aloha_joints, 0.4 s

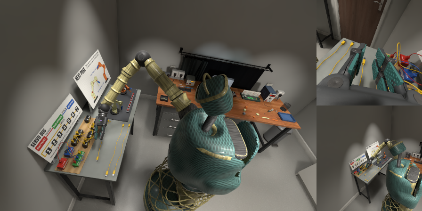R joints 124 36 21 107 38 -46 44, 698 -109 146, -3 92 -39, 100 3 -1, 27. Torso joints 706. Base. Camera 400 503 1140, -10 -71 -70, -99 -1 15
[2.168, 0.634, 0.370, 1.859, 0.670, -0.811, 0.762, 0.24, 0.706, 0.000, 0.000, 0.000]

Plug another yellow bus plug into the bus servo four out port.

[1.928, 0.636, 0.523, 1.806, 0.751, -0.800, 0.608, 0.24, 0.706, 0.000, 0.000, 0.000]
